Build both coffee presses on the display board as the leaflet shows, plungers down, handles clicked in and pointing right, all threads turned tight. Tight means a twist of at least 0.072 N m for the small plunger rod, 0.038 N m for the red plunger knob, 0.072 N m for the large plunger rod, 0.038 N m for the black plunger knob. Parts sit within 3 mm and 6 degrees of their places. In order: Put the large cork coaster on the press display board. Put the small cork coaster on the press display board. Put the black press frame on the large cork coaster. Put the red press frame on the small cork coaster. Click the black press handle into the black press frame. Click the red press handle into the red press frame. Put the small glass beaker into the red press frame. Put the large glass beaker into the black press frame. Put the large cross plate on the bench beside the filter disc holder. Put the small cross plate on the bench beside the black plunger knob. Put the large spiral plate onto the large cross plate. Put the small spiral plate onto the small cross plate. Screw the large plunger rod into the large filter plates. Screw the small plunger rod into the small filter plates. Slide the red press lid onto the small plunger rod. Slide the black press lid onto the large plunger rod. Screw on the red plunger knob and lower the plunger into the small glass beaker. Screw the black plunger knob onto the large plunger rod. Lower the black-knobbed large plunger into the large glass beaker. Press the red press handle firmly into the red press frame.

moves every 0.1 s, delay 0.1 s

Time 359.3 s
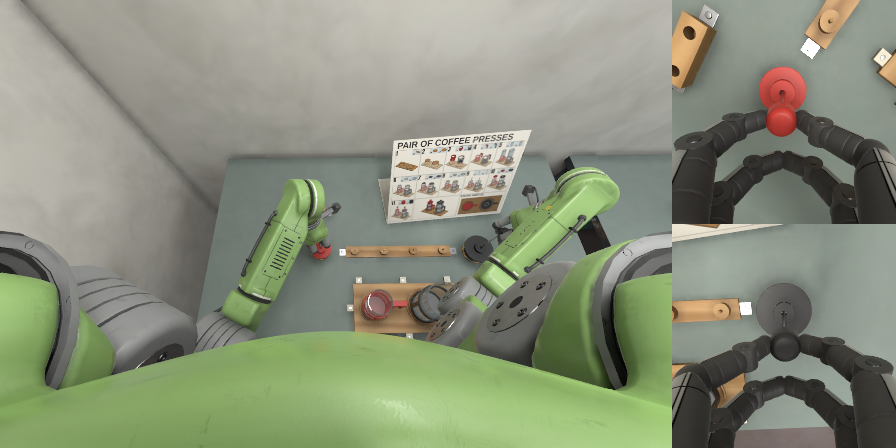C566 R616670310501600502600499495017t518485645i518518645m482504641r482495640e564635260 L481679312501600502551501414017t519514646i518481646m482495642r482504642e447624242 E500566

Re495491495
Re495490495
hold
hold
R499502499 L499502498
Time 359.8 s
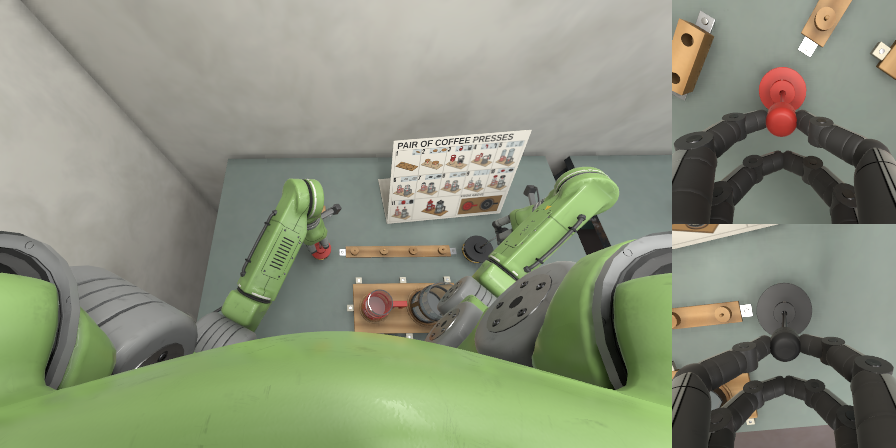C566 R616670310501600501600499492017t518485645i518518645m482504641r482495640e564635260 L481679312501600502549501413017t519514646i518481646m482495642r482504642e447624242 E500566

R499497499 L499497498
R499493499 L500491500
R499489499500501500500 L501486503
R499487498 L505487512500499500500
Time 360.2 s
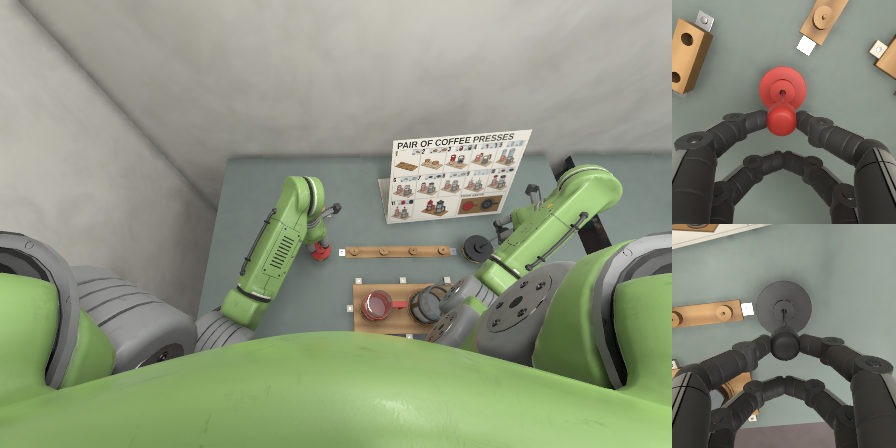C566 R615668309500600500600500492017t519485645i518518646m482504641r482495640e564634259 L481676311500600500548500412017t519514646i518481646m482495642r482504642e447623241 E500566

R498488498 L509490521500498500500
R498492499 L513488529500496500500
L515481533500493500500i499551464m500536472r500464471e516488534
L517468537501488500500
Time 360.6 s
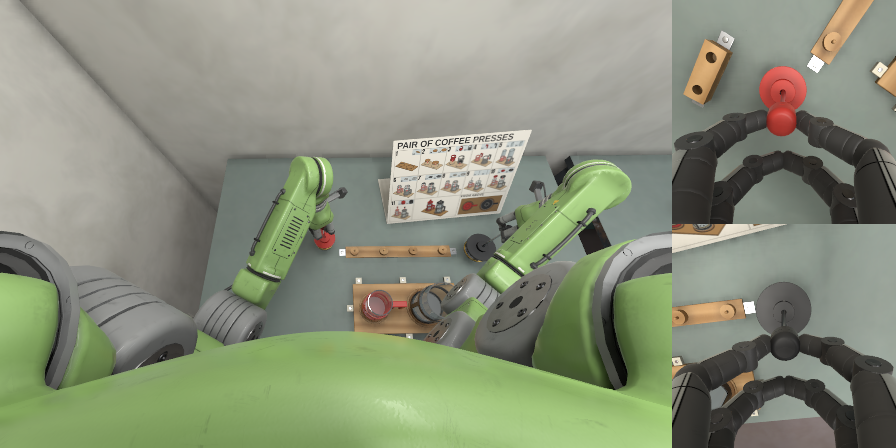C566 R615665309500600501600500491017t519485645i518518646m482504641r482495640e564630259 L486671321500600500552500415017t519514646i518481646m482495642r482504642e451621251 E500566

L518456538501483500500
L517448537501480500500
L516446534500479500500
L516445534501479500500
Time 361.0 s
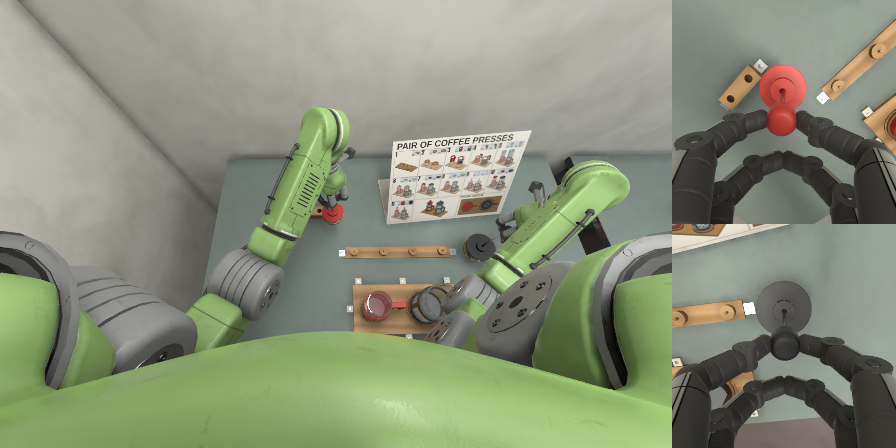C566 R615665309500600500600500491017t519485645i518518646m482504641r482495640e563631258 L493654336499600500571500430017t519514646i518481646m482495642r482504642e459612266 E500566

L515446534501479499500
L513454528501482499500
L509465521500487500500
L505480511500493500500
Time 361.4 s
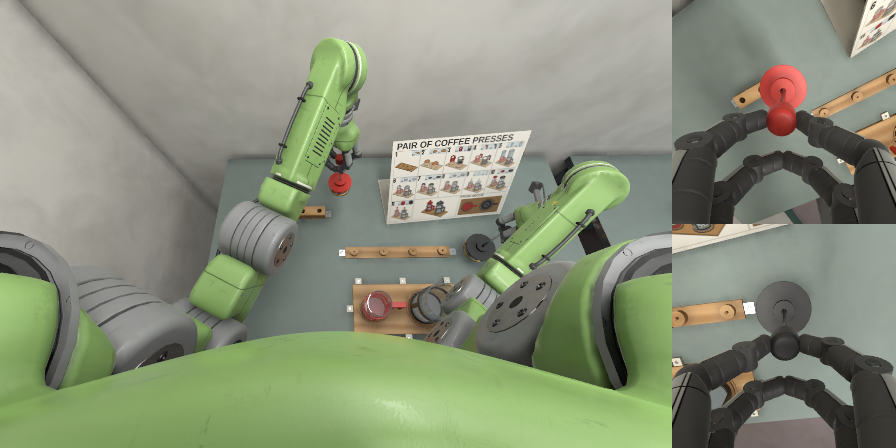C566 R615665309500600500600500491017t519485645i518518646m482504641r482495640e563631258 L499634349500600500588500452017t519514646i518481646m482495642r482504642e466598282 E500566

Li499551464e500485501
Li499551464e498492496
Li499551464e499493497
L499499498501500499500i498551464
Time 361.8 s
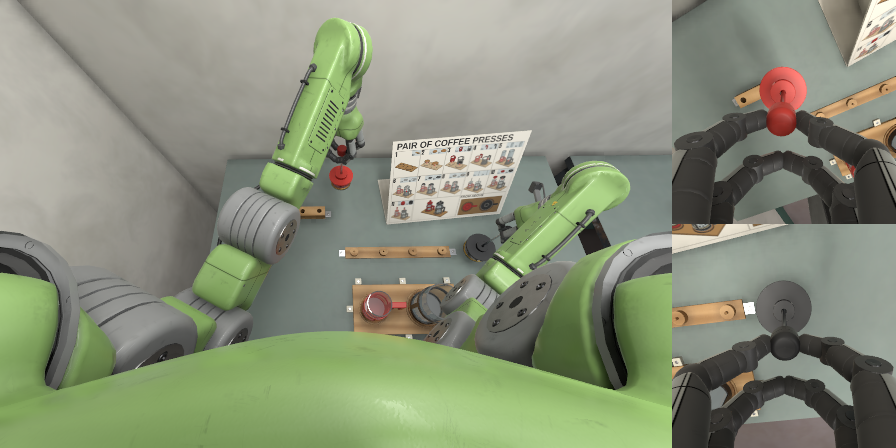C566 R615665309500600500600500491017t519485645i518518646m482504641r482495640e563631258 L500631351500600500589500455017t519514646i518481646m482495642r482504642e468592285 E500566

Li498551464
Li498551463
Li498551463
Li498551463
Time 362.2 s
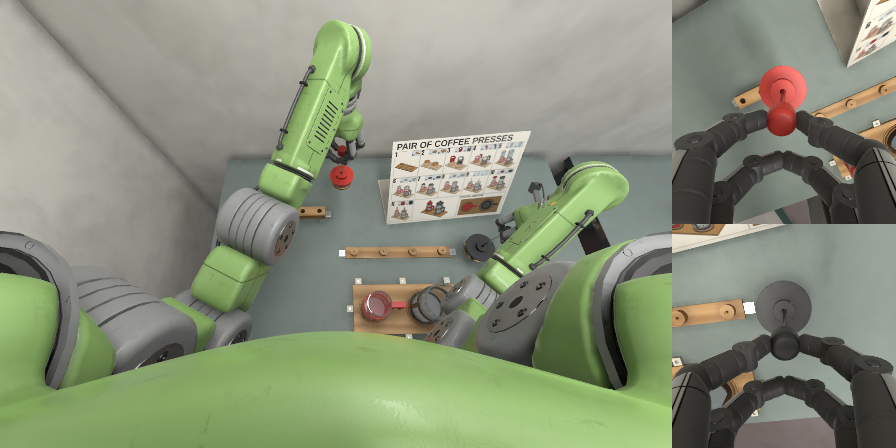C566 R615666309500600500600500491017t519485645i518518646m482504641r482495640e563631258 L500631351500600500589500455017t519514646i518481646m482495642r482504642e468592284 E500566

R499498498 Li498551463
Li498551463
Li498551463
R498498499 Li498551463
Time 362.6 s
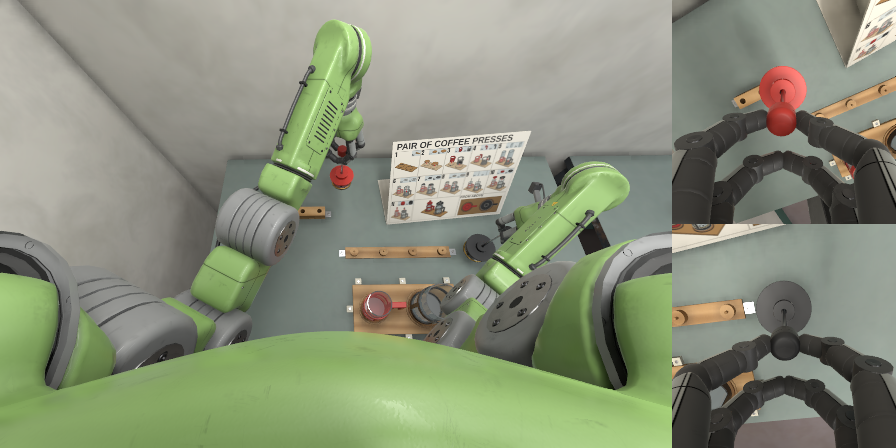C566 R615666309500600500600500491017t519485645i518518646m482504641r482495640e563631258 L500631351500600500589500455017t519514646i518481646m482495642r482504642e468592284 E500566

Li498551463
Li498551463
Li498551463
Li498551463
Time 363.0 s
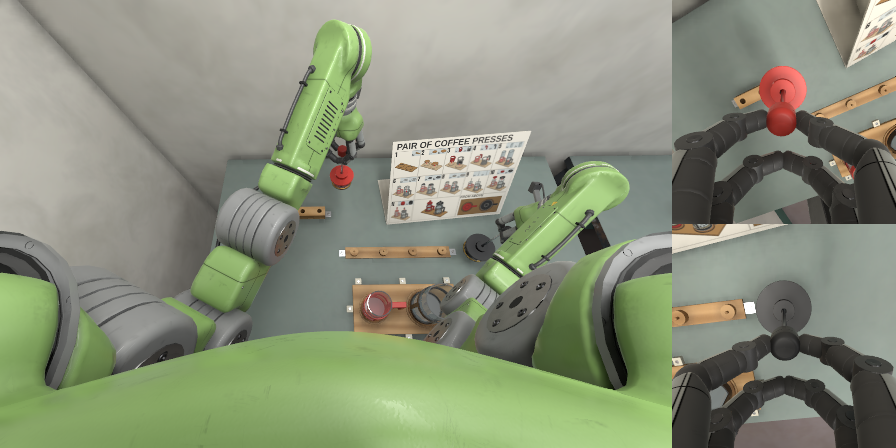C566 R615666309500600500600500491017t519485645i518518646m482504641r482495640e563631258 L500631351500600500589500455017t519514646i518481646m482495642r482504642e468592284 E500566

Li498551463 B499500500
Li497551463 B495497500
Li497551463 B489493500
Li497551463 B481489500
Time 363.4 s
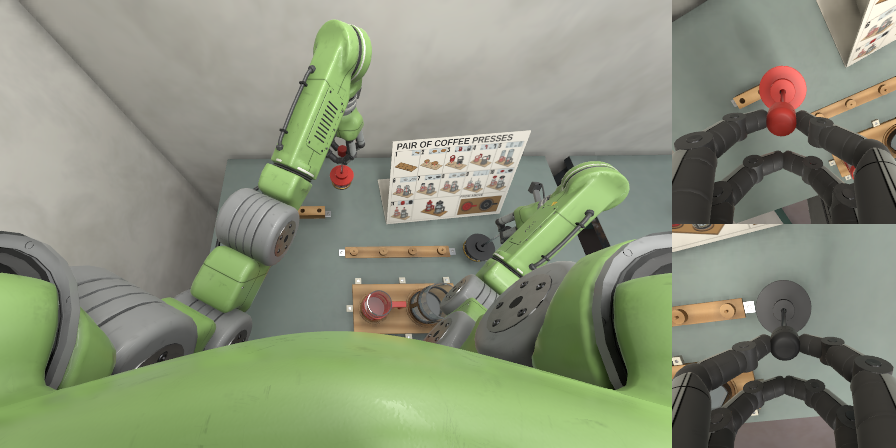C567 R615666308500600500600500491017t519485645i518518646m482504641r482495640e564631258 L500632351500600500589500455017t519514646i518481646m482495642r482504642e468592284 E500566

Li497551463 B474485500
Li497551463 B467481500
Li497551463 B461477500
Li497551463 B456474500
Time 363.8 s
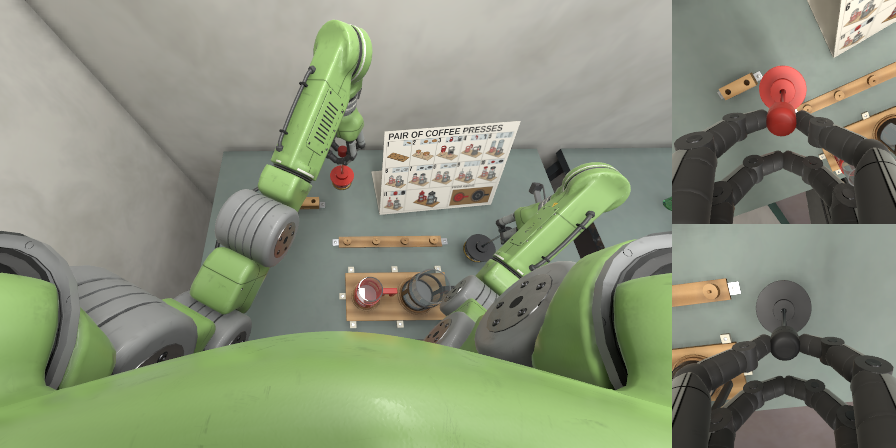C567 R615665308500600500600500491017t519485645i518518646m482504641r482495640e563631259 L501631350500600500589500455017t519514646i518481646m482495642r482504642e467592285 E500566

Li497551463 B451471500
Li497551463 B447469501
Lt501464478i497551463 B442467501
Li497551463 B439465500
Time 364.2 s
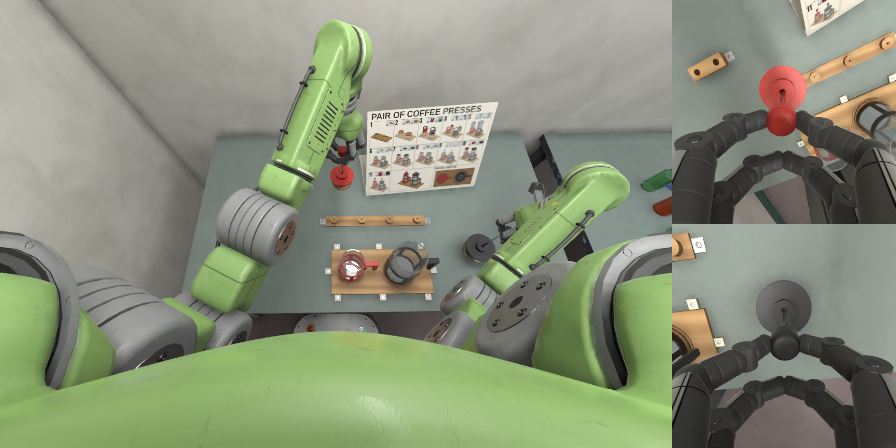C567 R615666308500600500600500491017t519485645i518518646m482504641r482495640e562631260 L500632350500600500589500455017t519514646i518481646m482495642r482504642e466592286 E500566

Li497551463 B437463500
Lt499464478i497551464 B436462500
Li497551464m500535473r500464472 B435462500
Lt499465478i497550464 B434462500
